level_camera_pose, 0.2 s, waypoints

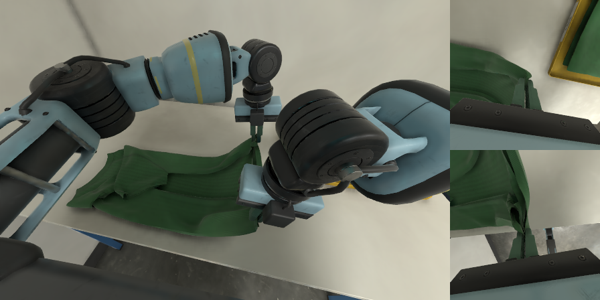R 63 303 116, -15 99 2, 98 15 -15, 4. L 95 300 344, 12 99 -1, 98 -12 -15, 5. Base. Head 9 46. Camera 459, 0 72 70, 100 0 0
R516576279485599502598515485004 L524575336512599499598488485005 B500500500 E500500

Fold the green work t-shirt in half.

R511570280484599502597516485005 L519569337516599498598484485004
